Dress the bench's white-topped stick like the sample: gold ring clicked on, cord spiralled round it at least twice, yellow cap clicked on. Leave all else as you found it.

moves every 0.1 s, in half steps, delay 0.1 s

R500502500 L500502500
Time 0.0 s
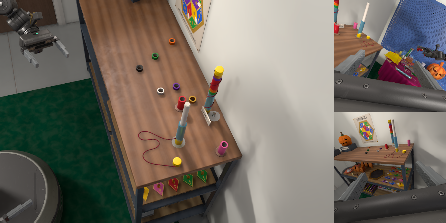C558 R432766324570513570571498430110e357700257 L418758459565507424428474436110e323713529

B502500496
B508500485
B517500469
B525499453
R505506497 L510504498 B531498440
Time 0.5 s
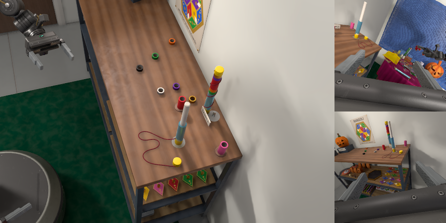C558 R431765320574513566567497426110e355700257 L425758455560507421424474440110e332713530

B536498431
B540497427
B541497425
B540497424
B537497431
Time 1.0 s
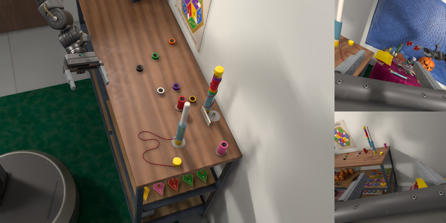C558 R429765298588513546546498411110e339700256 L457758430538507408412474461110e383713527

B532498440
B526499452
B519499466
R497500503 L495502503 B511499479
hold
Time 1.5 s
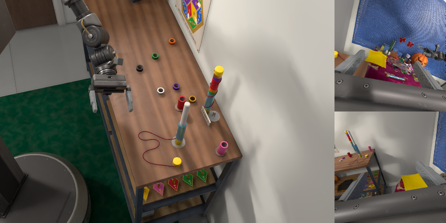C558 R424766283595513529530498405110e326700259 L475758408521507402406474478110e423713515

R500500503 L496502505
hold
hold
hold
hold
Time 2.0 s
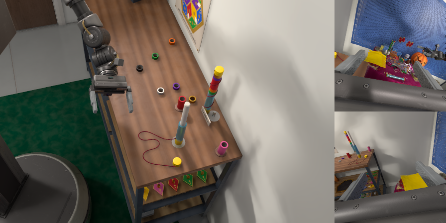C558 R423765283595513529529498404110e326700259 L475758408521507402406474478110e425713514

hold
hold
L502504507502498501460
L505506512503494503460
L512512523505486507460
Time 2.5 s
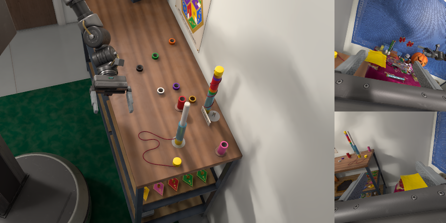C558 R423765283595513529529498404110e326700259 L475758409521508403406474477101e425712514

L517516536505480510460
L522522551508474512463
L526524562511468515500
L528526569511466518500
L529528570511464518500
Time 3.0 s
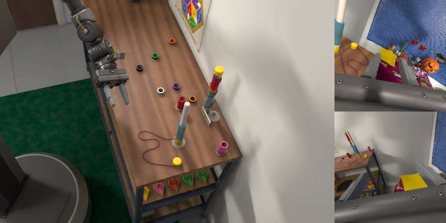C558 R423765283595513529529498404110e326700259 L480762420540517410416467457042e419710519

L531530572511462518500
L531528572513462519500
L529528573513462519500
L529528573513464516500
L527530573513464516500
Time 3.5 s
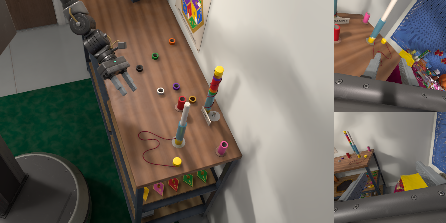C558 R423765283595513529529498404110e326700259 L488769438561534429440461430042e411707523

L528528575513462519500
L527528573513462519500
L527528573514462517500
L525528575513464516500
L525526575511464518500
